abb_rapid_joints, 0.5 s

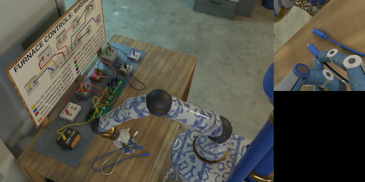R joints -29 46 -10 93 3 80 -7, 388 120 891, -57 -27 -78, 71 31 -63, 13, tips 0 29 103, 8 2 144, -7 2 144. Torso joints 538. Base. Camera 138 685 2071, 26 -58 -77, -91 -41 1
MoveAbsJ [-28.9,46.2,-10.0,93.1,3.4,80.2,-6.6], vmax, fine, tool0;
g_MoveTo 13.4;
Set_thumb [0.0,28.7,102.5];
Set_index [7.7,2.1,143.9];
Set_middle [-7.1,2.0,143.5];
Set_torso [537.5];
Set_base [0.0,0.0,0.0];

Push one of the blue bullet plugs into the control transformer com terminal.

MoveAbsJ [-28.7,41.6,-10.2,93.1,2.9,79.2,-7.2], vmax, fine, tool0;
g_MoveTo 9.4;
Set_thumb [0.0,28.7,102.6];
Set_index [-4.6,1.4,138.1];
Set_middle [5.4,0.6,136.8];
